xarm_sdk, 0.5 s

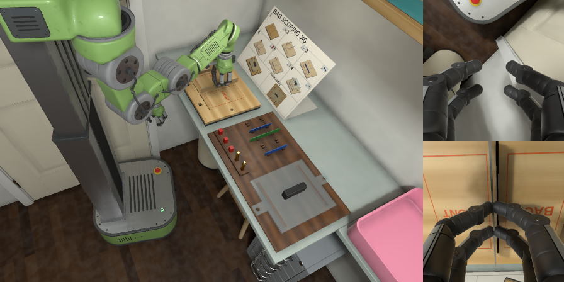R 464 133 937, 0 0 -100, -25 97 0, 0, tips 19 -6 146, 18 6 146, -18 6 146, -18 -6 146. L 169 241 600, -2 13 -99, -84 53 9, 29, tips 18 23 147, 18 -22 147, -18 -22 147, -18 23 147. Base. Camera 166 -769 1817, 18 55 -81, 98 -20 8
right.set_servo_cartesian([464.4, 133.2, 936.9, -179.9, 0.2, -165.3])
right.set_gripper_position(0)
right.move_thumb(18.5, -6.2, 145.8)
right.move_index(18.4, 5.8, 146.2)
right.move_middle(-18.4, 6.4, 145.8)
right.move_ring(-18.4, -5.6, 145.9)
left.set_servo_cartesian([169.1, 241.3, 600.3, 174.9, 5.9, -123.0])
left.set_gripper_position(198)
left.move_thumb(18.4, 23.0, 146.6)
left.move_index(18.4, -22.4, 146.6)
left.move_middle(-18.4, -22.4, 146.6)
left.move_ring(-18.4, 22.9, 146.6)
base.move(0.0, 0.0, 0.0)

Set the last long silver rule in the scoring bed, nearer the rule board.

right.set_servo_cartesian([462.8, 137.6, 936.3, -180.2, 0.3, -166.0])
right.move_thumb(18.5, 14.7, 133.6)
right.move_index(18.4, -26.3, 125.3)
right.move_middle(-18.4, -23.9, 126.0)
right.move_ring(-18.4, 25.9, 125.7)
left.set_servo_cartesian([169.0, 241.5, 600.3, 174.9, 5.9, -123.0])
left.move_thumb(18.4, 22.6, 146.3)
left.move_index(18.4, -22.7, 146.4)
left.move_middle(-18.4, -22.7, 146.4)
left.move_ring(-18.4, 22.5, 146.2)
